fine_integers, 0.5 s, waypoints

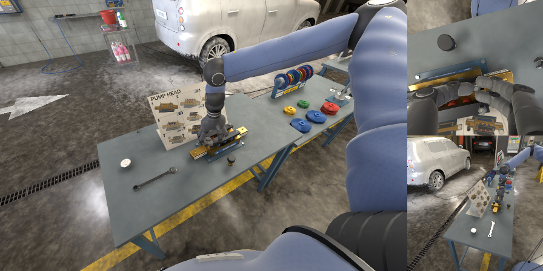R 623 -200 103, 0 0 -100, 2 100 0, 3, tips 0 -15 159, 15 10 160, -15 11 161. Base. Head -15 46. Camera 134 -28 695, 67 -18 -72, -26 -97 0
62276,-20029,10292,247,31389,54,266,0,-1458,15856,1517,1018,16015,-1517,1097,16109,0,0,0,-2608,8054

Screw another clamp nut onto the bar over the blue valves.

62156,-19753,10242,14972,27602,44,0,0,-812,15527,1517,558,15801,-1517,472,15772,0,-3,-3,-2612,8048
